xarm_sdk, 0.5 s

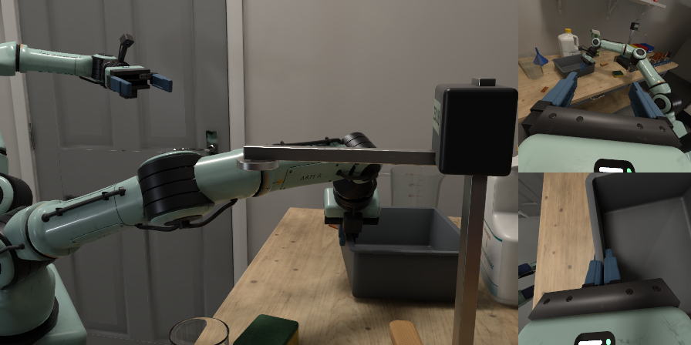R 514 -326 71, 34 49 -81, 82 -57 0, 7. L 273 94 352, 20 -96 -19, -98 -19 -3, 94. Camera -93 -1034 401, 49 84 -21, 86 -51 -1
right.set_servo_cartesian([514.0, -325.7, 70.7, 179.9, -36.2, 55.5])
right.set_gripper_position(64)
left.set_servo_cartesian([273.3, 94.0, 352.4, -171.0, -78.9, -87.7])
left.set_gripper_position(850)

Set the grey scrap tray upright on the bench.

right.set_servo_cartesian([514.3, -326.3, 65.6, 179.5, -36.4, 55.8])
right.set_gripper_position(0)
left.set_servo_cartesian([272.8, 94.3, 352.5, -170.9, -79.0, -87.8])
